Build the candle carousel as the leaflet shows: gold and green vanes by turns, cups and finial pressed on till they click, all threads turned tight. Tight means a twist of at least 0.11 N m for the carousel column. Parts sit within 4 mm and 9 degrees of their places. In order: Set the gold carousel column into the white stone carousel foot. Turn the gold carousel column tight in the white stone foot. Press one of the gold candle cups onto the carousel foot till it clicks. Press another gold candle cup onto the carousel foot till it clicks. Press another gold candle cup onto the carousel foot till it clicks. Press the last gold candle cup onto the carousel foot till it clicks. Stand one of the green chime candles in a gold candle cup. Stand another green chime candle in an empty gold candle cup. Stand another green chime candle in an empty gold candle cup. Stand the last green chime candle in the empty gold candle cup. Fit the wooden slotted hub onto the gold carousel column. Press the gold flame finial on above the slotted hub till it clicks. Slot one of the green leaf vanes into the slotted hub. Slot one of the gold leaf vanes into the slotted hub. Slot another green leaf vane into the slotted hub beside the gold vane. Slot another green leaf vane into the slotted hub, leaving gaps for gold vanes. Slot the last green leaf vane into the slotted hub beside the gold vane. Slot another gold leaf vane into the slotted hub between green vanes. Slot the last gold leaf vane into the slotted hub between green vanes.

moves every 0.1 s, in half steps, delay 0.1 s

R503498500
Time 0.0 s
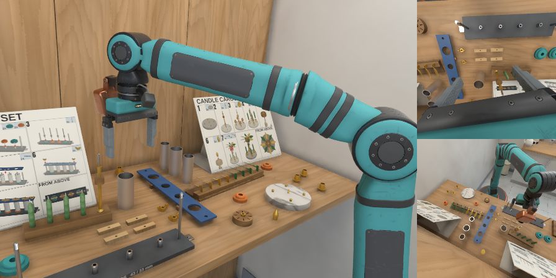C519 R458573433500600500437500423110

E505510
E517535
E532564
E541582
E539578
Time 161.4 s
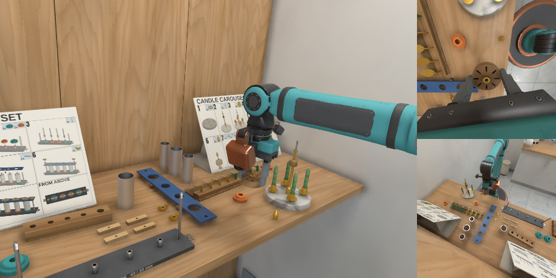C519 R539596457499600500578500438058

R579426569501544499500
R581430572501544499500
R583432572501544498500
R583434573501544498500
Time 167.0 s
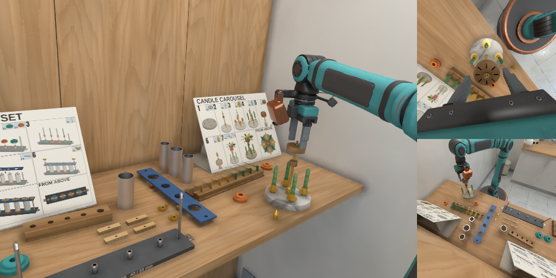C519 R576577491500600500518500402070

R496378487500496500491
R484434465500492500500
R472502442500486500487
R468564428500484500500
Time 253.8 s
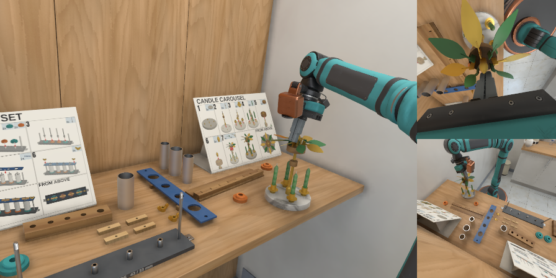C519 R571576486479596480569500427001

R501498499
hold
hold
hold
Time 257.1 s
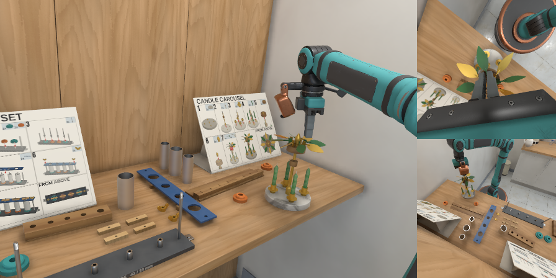C519 R584572491509600499497500400005

R500518498
R502516498
R502512498
hold
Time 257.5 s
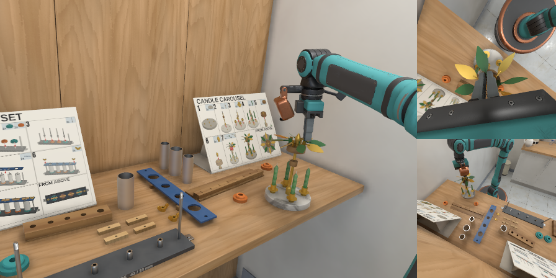C519 R584575491509600499497500400005

hold
hold
R500498496502500500495
hold
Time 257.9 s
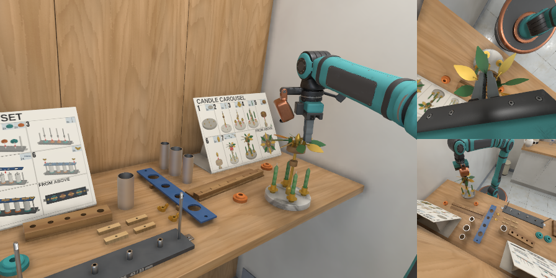C519 R584576491509600499497500400005

hold
hold
hold
hold
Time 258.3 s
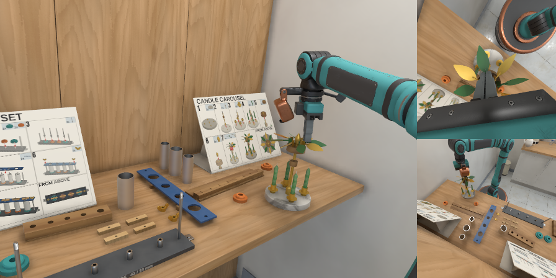C519 R584576491509600500497500400001

hold
hold
hold
hold
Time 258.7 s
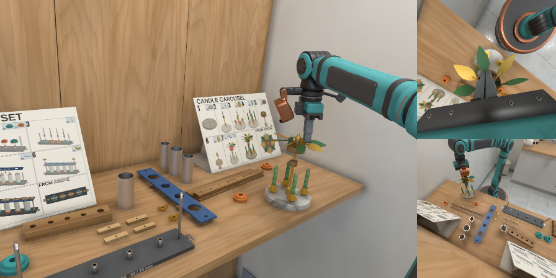C519 R584576491509600500497500400001

hold
hold
hold
hold
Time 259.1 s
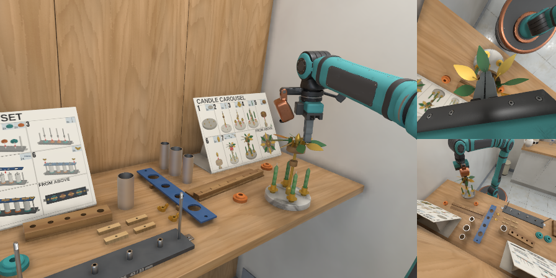C519 R584576491509600500497500400001

hold
hold
hold
hold
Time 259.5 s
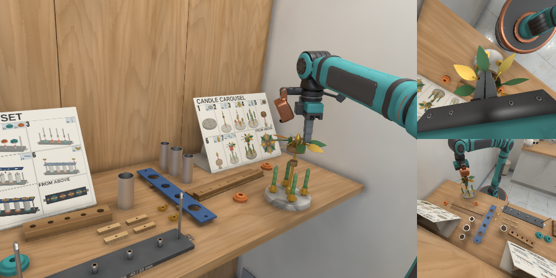C519 R584576491509600500497500400001

hold
hold
R502498500
R502498500500498500500
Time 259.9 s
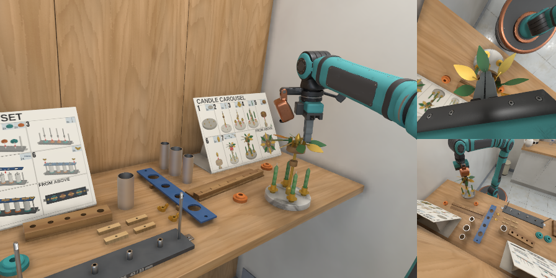C519 R584576491509600500497500400001

R502498500500496500500
R500498498500496500500
R500498498500496500500
hold
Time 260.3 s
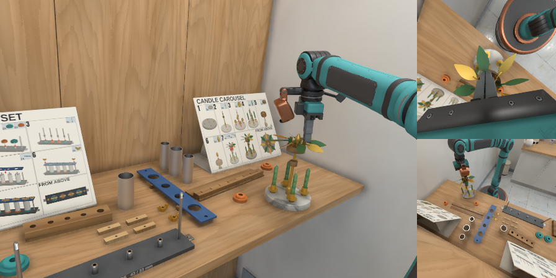C519 R584576491509600500499500400001

R502498498500502500500
R502498496500506500500
hold
R502498496500504500500
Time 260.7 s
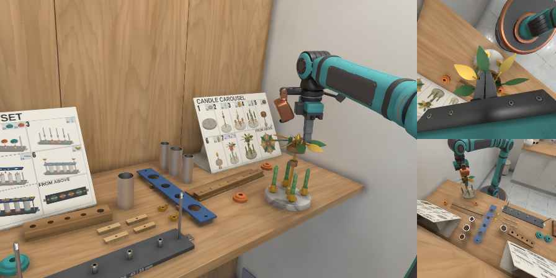C519 R584576491509600500498500400001

hold
hold
R500498500500496500500
R500498500500494500500
R500498500500492500500
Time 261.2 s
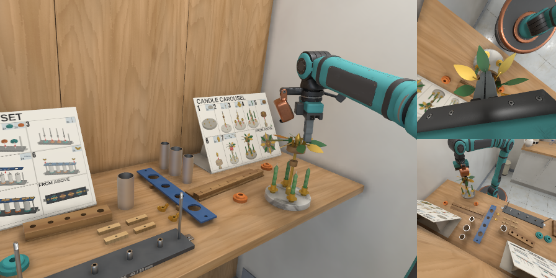C519 R584576491509600500497500400001

R502498500500492500500
hold
hold
R500498496500506500500
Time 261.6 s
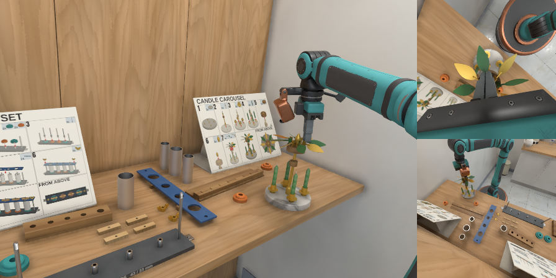C519 R584576491509600500502500400001

R500498496500510500500
R500498496500510500500
hold
hold
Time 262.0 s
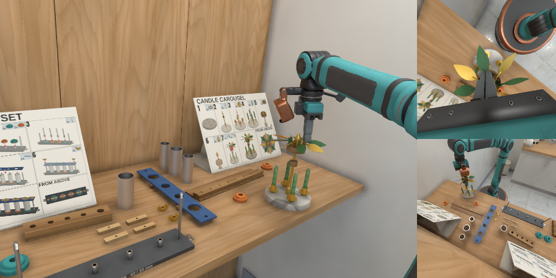C519 R584576491509600499498500400001

hold
R502498498502500500510
R502498498502500500506
hold
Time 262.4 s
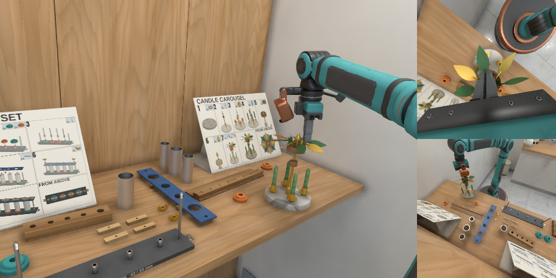C519 R584576491509600500497500400011

hold
hold
hold
hold
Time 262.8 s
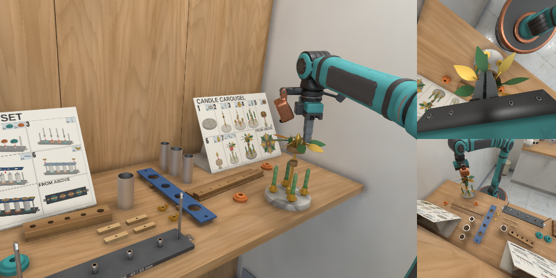C519 R584576491509600500497500400003

R500480496
R500460498500504502500
R496444500500524504500
R494442506500548506500
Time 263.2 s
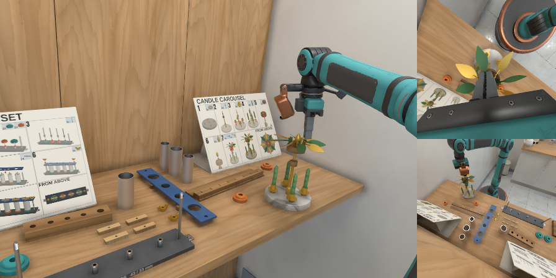C519 R583572491508600500496501400003

R489454509501570508500
R488470512501582508500
R485484512505588509500
R486490512506590508504
